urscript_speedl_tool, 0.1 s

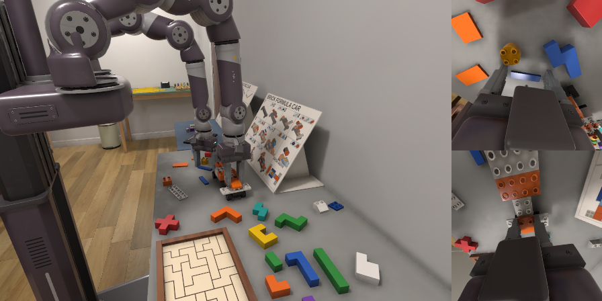R 15 383 719, -1 100 -1, 95 1 32, 30. L -95 434 945, 0 100 0, 86 0 -51, 77. Base. Camera 447, -1 37 93, 100 3 0

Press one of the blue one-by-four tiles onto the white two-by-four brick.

speedl(in_tool([0.000, 0.000, 0.000, 0.00, 0.00, 0.00]), a=5) # right
rq_move(255) # right
speedl(in_tool([0.000, 0.000, 0.000, 0.00, 0.00, 0.00]), a=5) # left
rq_move(46) # left
set_base([0.000, 0.000, 0.00])
